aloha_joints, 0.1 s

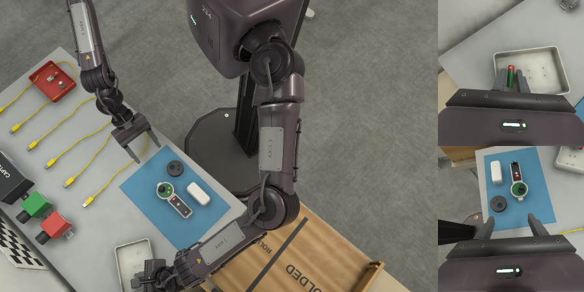R joints 76 26 -113 94 -29 9 -125, 402 75 943, -12 63 -77, 98 19 0, 73. L joints 55 56 -95 58 -14 16 -109, 611 409 871, 57 -30 -77, -47 -88 0, 22. Torso joints 877. Base. Camera 411 540 2033, -19 -31 -93, -86 51 1
[0.961, 0.978, -1.650, 1.016, -0.236, 0.281, -1.900, 0.20, 1.321, 0.447, -1.968, 1.637, -0.507, 0.149, -2.190, 0.67, 0.877, 0.000, 0.000, 0.000]

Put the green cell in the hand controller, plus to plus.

[0.961, 0.978, -1.650, 1.016, -0.236, 0.281, -1.900, 0.00, 1.321, 0.447, -1.968, 1.637, -0.507, 0.149, -2.190, 0.67, 0.877, 0.000, 0.000, 0.000]
